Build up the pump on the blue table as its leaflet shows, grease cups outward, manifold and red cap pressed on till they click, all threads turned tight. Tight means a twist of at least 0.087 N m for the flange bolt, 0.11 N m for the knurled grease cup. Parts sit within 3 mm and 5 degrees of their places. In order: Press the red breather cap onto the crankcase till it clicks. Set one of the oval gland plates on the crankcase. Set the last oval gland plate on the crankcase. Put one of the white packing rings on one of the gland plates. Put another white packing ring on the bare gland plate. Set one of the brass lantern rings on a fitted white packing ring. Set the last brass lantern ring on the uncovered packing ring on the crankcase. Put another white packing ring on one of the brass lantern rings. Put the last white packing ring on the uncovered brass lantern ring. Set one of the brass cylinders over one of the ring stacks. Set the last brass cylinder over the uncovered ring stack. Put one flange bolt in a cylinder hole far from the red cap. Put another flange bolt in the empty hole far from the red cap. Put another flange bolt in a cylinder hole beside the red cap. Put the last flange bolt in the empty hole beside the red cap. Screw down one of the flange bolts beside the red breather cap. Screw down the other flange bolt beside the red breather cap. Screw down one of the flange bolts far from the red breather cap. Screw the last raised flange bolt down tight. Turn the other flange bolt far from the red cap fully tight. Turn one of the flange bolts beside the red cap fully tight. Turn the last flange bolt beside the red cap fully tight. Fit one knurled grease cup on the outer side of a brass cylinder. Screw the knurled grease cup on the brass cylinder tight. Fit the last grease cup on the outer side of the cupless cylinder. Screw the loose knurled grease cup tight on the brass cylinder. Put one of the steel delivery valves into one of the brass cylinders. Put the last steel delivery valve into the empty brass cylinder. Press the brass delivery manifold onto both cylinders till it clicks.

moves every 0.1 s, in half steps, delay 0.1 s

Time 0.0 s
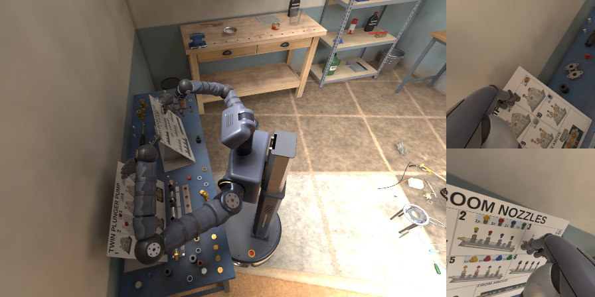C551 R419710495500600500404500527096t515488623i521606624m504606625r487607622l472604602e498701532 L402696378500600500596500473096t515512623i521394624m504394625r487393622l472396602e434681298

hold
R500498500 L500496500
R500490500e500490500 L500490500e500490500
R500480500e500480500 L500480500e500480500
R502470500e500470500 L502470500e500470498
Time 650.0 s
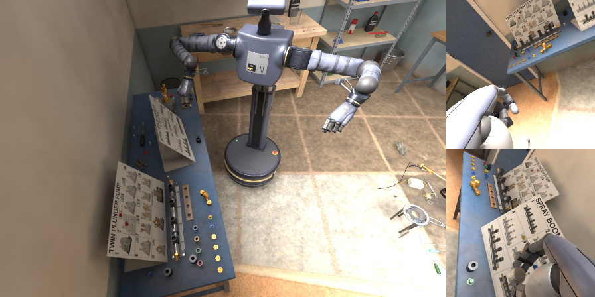C551 R442699502500600500457500410018t515530624i523563625m506563626r490543556l478542551e420658598 L613676420500600500581500558023t517479606i516427608m506456574r490460566l479461560e676650495

Re506542499
Re509552494
Re512564489
Re518574486
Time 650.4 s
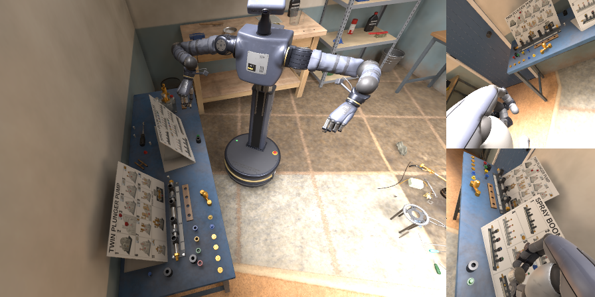C551 R442699502500600500457500410018t515530624i523563625m506563626r490543556l478542551e421668597 L613676420500600500581500558023t517479606i516427608m506456574r490460566l479461560e676650495

Re518562486
hold
hold
R496500503
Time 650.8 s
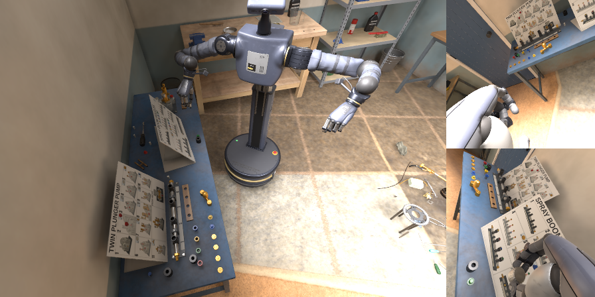C551 R442699502500600500457500410018t515530624i523563625m506563626r490543556l478542551e424676596 L613676420500600500581500558023t517479606i516427608m506456574r490460566l479461560e676650495

R482500510500494500500
R467500517500486500500e504468550
R452498526500480500500e521502551
R441498533500476498500t500513496m501494497e534538544
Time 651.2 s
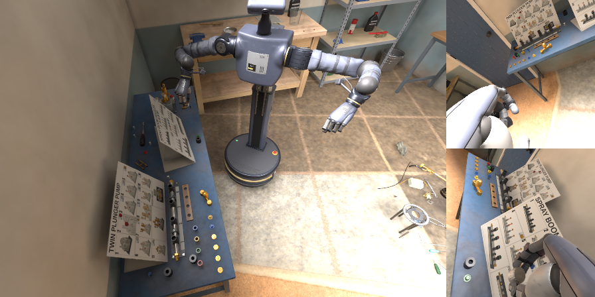C551 R436699506500600500465500406018t515530624i523563625m506563626r490543556l478542551e425673604 L613676420500600500581500558023t517479606i516427608m506456574r490460566l479461560e676650495

R428500539500472498500t500515496i499493498m501493497e539546541
R412500547500466500500t501516495m500492497e535538532
R399500554502460500500e525526521
R397500554502460500500e510508508
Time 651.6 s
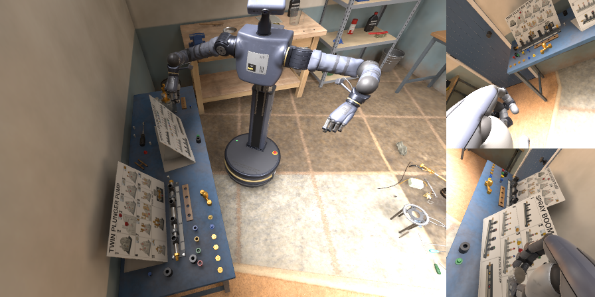C551 R418699516502600500488501401018t515530624i524563625m506564625r490543556l478542551e433682611 L613676420500600500581500558023t517479606i516427608m506456574r490460566l479461560e676650495

R404500550500462500500
R415498544500466500500
R428498537502470500500
R441498531502476502500
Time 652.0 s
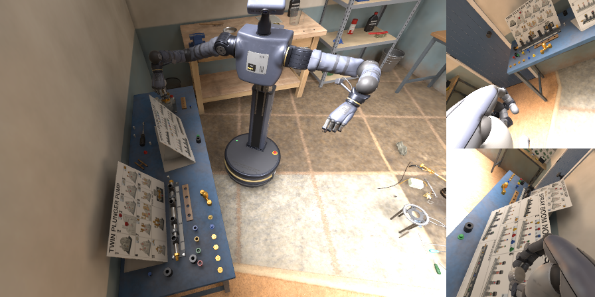C551 R400699525503600501513500401018t515530624i524563625m506564625r490543556l478542551e431679610 L613676420500600500581500558023t517479606i516427608m506456574r490460566l479461560e676650495

R454500526502480502500
R467500519500486500500t502514496
R478498511500492500500t501510498i499495499m500494498
R489500506
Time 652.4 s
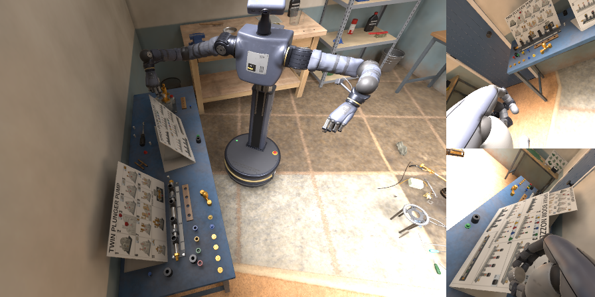C551 R392698530503600501524501403018t515530624i524563625m506563625r490543556l478542551e429676609 L613676420500600500581500558023t517479606i516427608m506456574r490460566l479461560e676650495

hold
Rt501511497
hold
hold
hold
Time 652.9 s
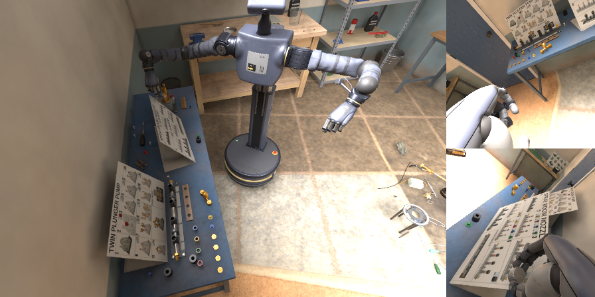C551 R392699530502600502524501403018t515530624i524563625m506564626r490543556l478542551e429676609 L613676420500600500581500558023t517479606i516427608m506456574r490460566l479461560e676650495

B498500494
B495500479
B490500459
R499498506 L496498503 B486501444
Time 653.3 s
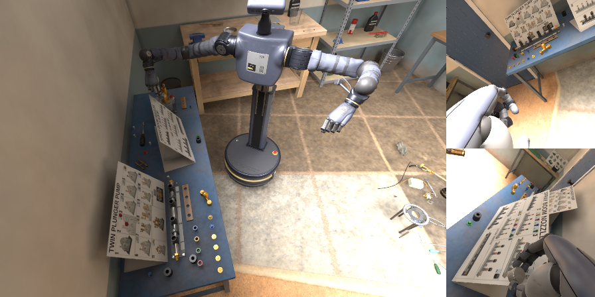C551 R391699537502600502521501402018t515530624i524563625m506564626r490543556l478542551e432676618 L609676418500600500583500555023t517479606i516427608m506456574r490460566l479461560e673650490

B484501437
B485501438
B486501446
B489500459
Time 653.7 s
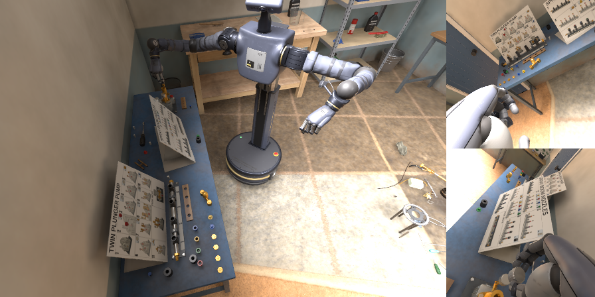C551 R392699573503600501503501400018t515530624i524563625m506564626r490543556l478542551e447676644 L584676418500600500592500539023t517479606i516427608m506456574r490460566l479461560e661650476

B494500478
R501500496 L504500497
R499502494
L502502498
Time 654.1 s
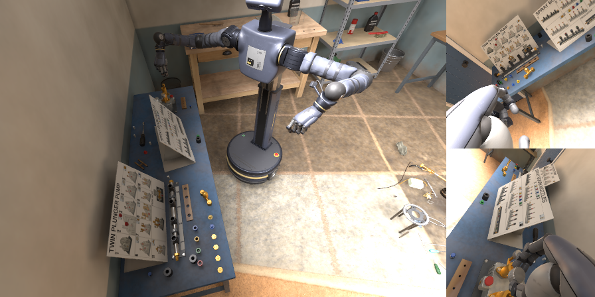C551 R394699584503600501497501400018t515530624i524563625m506564626r490543556l478542551e451676650 L577676418500600500594500534023t517479606i516427608m506456574r490460566l479461560e658650473

hold
R500498502
L500498502
hold
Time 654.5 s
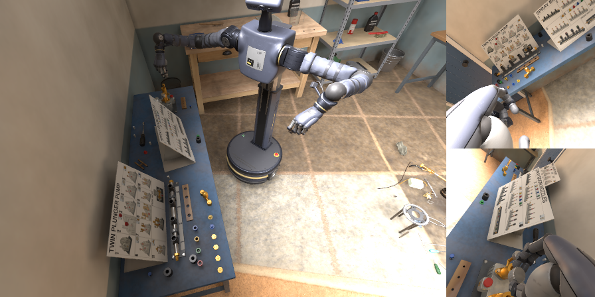C551 R394699584503600501497501400018t515530624i524563625m506564626r490543556l478542551e451676650 L578676418500600500594500534023t517479606i516427608m506456574r490460566l479461560e658650474

hold
R491510508500496500500
R479524519500490500500
R465538530500484500500
